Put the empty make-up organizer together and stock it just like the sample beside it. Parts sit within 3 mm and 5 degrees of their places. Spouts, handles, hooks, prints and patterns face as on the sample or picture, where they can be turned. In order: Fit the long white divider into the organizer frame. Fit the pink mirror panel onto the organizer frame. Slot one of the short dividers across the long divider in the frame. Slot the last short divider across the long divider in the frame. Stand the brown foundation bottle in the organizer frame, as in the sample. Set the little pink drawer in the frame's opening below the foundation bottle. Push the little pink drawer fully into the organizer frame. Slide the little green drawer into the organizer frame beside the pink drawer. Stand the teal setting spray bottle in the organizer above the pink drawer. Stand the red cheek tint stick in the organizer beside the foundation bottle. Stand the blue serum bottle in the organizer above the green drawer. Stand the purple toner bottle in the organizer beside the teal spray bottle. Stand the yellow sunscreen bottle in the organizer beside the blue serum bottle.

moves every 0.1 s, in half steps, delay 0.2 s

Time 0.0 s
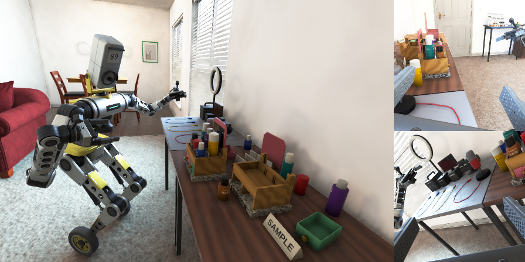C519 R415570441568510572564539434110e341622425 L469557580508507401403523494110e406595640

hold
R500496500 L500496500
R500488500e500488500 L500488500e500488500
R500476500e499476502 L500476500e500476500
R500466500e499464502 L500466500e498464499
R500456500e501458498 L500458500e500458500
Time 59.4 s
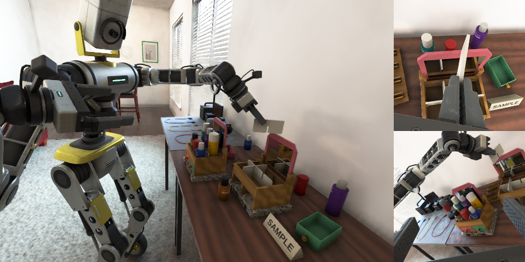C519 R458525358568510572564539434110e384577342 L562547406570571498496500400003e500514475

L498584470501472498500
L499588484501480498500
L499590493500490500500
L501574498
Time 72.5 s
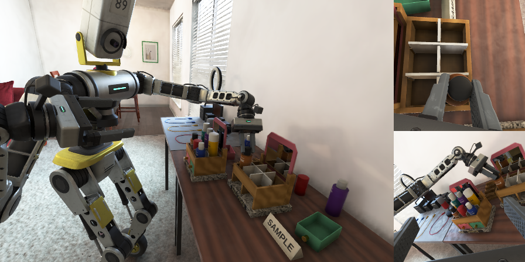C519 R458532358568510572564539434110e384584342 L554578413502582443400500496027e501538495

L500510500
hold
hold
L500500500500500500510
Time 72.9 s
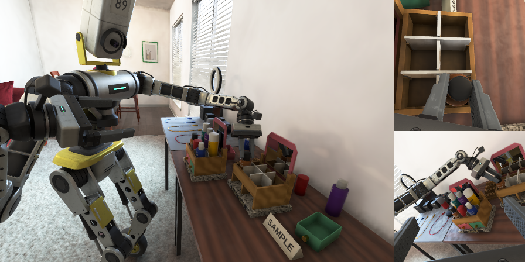C519 R458532358568510572564539434110e384584342 L554583413502582443400500496027e501540495

hold
hold
hold
hold
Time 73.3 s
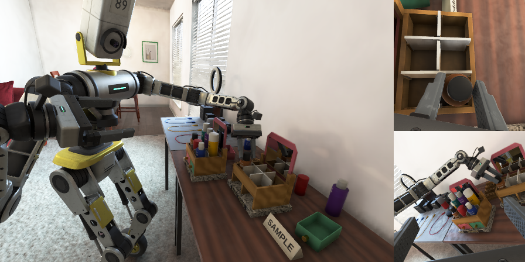C519 R458532358568510572564539434110e384584342 L554583413502582443400500496037e501540495

hold
L501488503
L499472506
L498448517
L499434533500500500504
L499446564
L494472591500500500513
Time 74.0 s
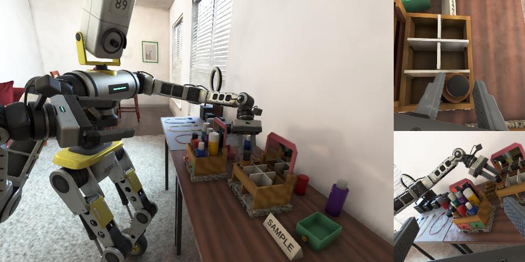C519 R458532358568510572564539434110e384584342 L553577414502582443400500496037e501537497

L492496608
L491510610502500501513
L493518606
L494524605502500501513
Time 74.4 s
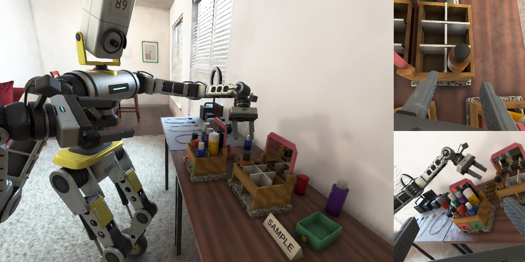C519 R458532358568510572564539434110e384584342 L553570429503582443400500496054e499535512

L493530606502498501500
L493534606502498501515
L492536604
L493538602502500501500
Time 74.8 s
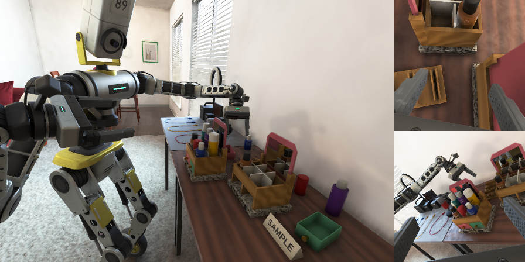C519 R458532358568510572564539434110e384584342 L551575455503583444400500495080e492537529

L494540600
L495544598
L495546589
L496544579503498499500
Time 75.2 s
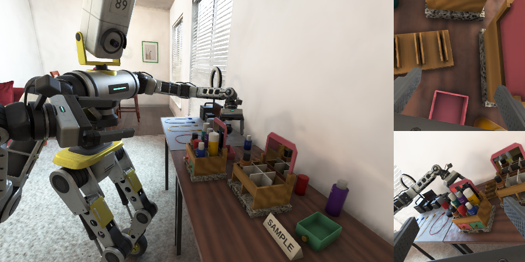C519 R458532358568510572564539434110e384584342 L549583477503583445400500494095e484539541

L496534556
L498522535
L500512513
hold
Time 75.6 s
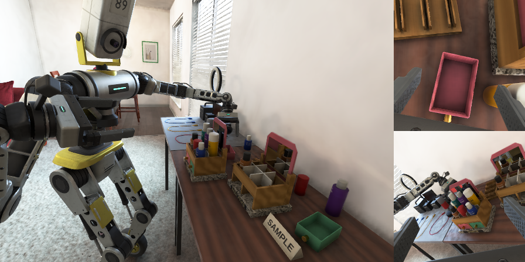C519 R458532358568510572564539434110e384584342 L548592493504584445400500494095e478541547

hold
hold
L500510500504500500500
L499524502509500500500
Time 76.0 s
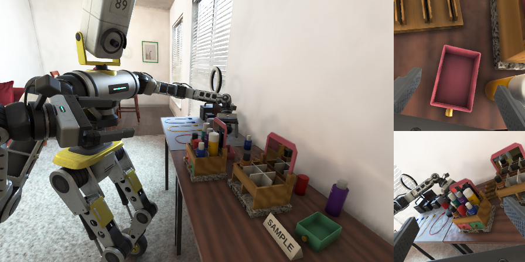C519 R458532358568510572564539434110e384584342 L548593495504584445400500494095e477541547

L499544502517500502500
L498558504521500502500e514506485
L498560504517500502500e512508486
L500554504511500501500e508510488
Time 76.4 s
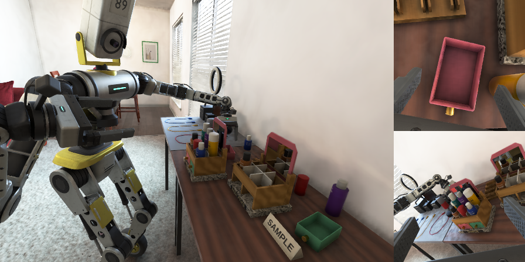C519 R458532358568510572564539434110e384584342 L548600495503588453400500494095e478542546

R500500500 L499550502
L500542500
L500534500
L500526500
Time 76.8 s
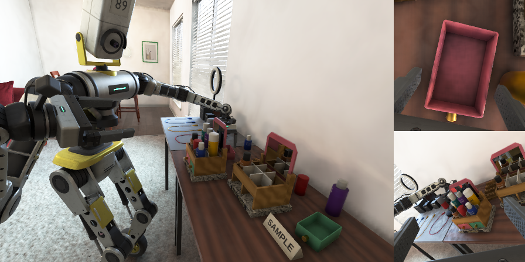C519 R458532358568510572564539434110e384584342 L548611496502591459400500494095e480544543

L500516500
hold
hold
L500500500500500500471
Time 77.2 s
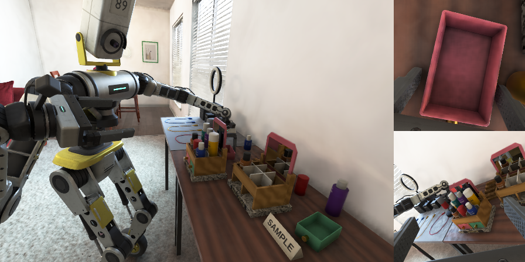C519 R458532358568510572564539434110e384584342 L548616496502591459400500494095e481546542

hold
hold
hold
hold
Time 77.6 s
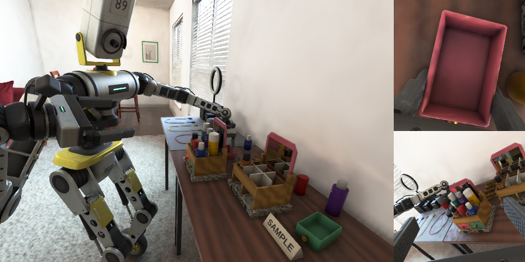C519 R458532358568510572564539434110e384584342 L548616496502591459400500494072e481546542

L500500500500500500493
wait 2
L500488500
L500472500
L501446498
L501426498
L500406496500494500500
L498394490500486500500
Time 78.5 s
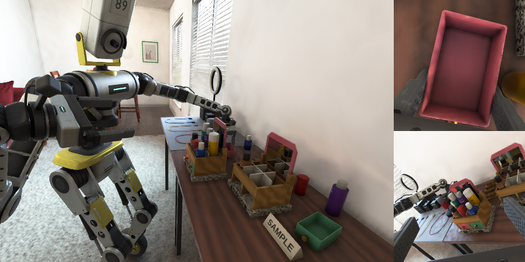C519 R458532358568510572564539434110e384584342 L548610496502591459400500494072e480544543

L497388480500476500500
L495390470500470500500
L493394461500466500500
L491400453499464502500
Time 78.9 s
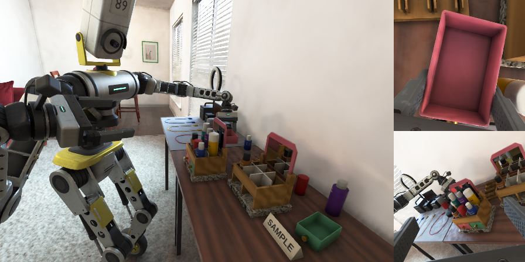C519 R458532358568510572564539434110e384584342 L547589494507591460401500484072e479537547

L488406444499462502500
L486412435502460501500
L482420426502460501500
L481426418500462500500e535470462
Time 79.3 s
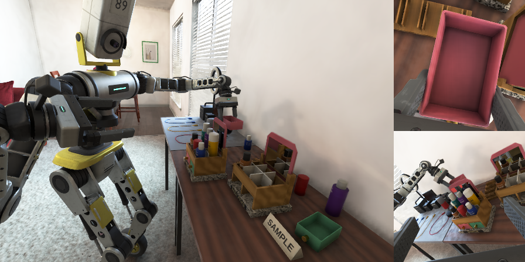C519 R458532358568510572564539434110e384584342 L545567484516592463409500459072e480531546

L479436413499462502500e539466450
L477444409499462502500
L475456404500462500500
L475466400500460500500
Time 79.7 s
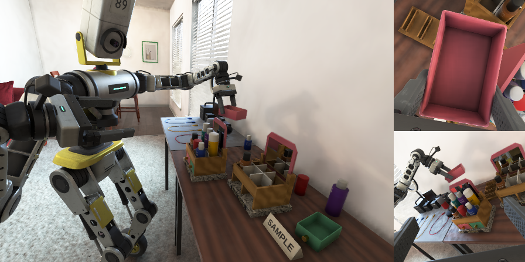C519 R458532358568510572564539434110e384584342 L542551467526592470424500435072e487525538

L472480396499460502500
L472492396499462502500
L471508398500462500500
L471522398500462500500
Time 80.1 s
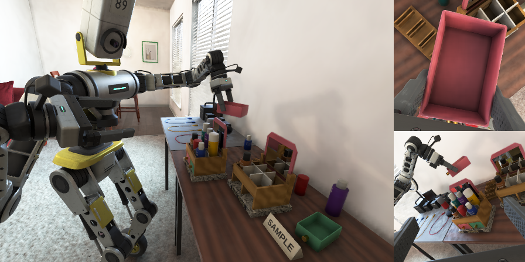C519 R458532358568510572564539434110e384584342 L537544449532592478443500418072e496519521

L473540403499460502500
L476556411499460502500
L478572424500462500500
L482584435500462500500
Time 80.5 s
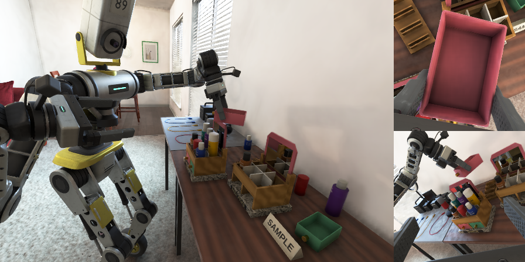C519 R458532358568510572564539434110e384584342 L531547427536593488468500405072e501517499

L485594450497464501500
L488602462497468501500
L490606475500476500500
L493608483500484500500
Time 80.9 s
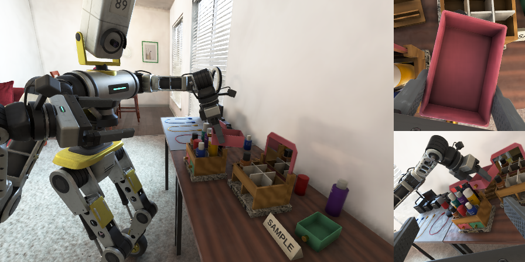C519 R458532358568510572564539434110e384584342 L526566410537593500500500400072e501524482

L497604492
L499596497
L500590500
L500582500
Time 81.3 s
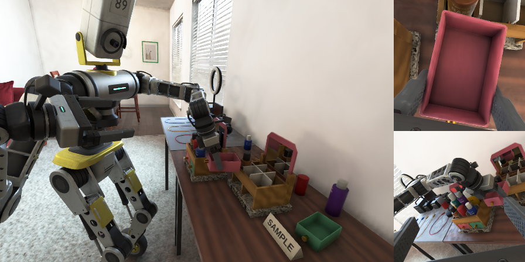C519 R458532358568510572564539434110e384584342 L525589406536593505513500401072e499535475

L500562500
L500538500
L500518500
hold
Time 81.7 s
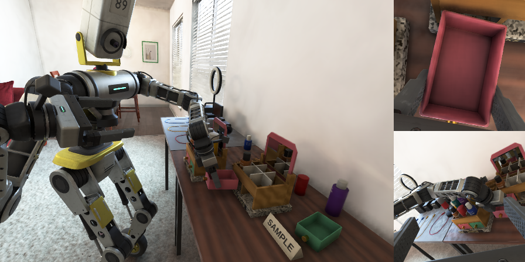C519 R458532358568510572564539434110e384584342 L525606406536593504513500401072e497544474

hold
hold
L500500500
L501504503500498500500
L501508503
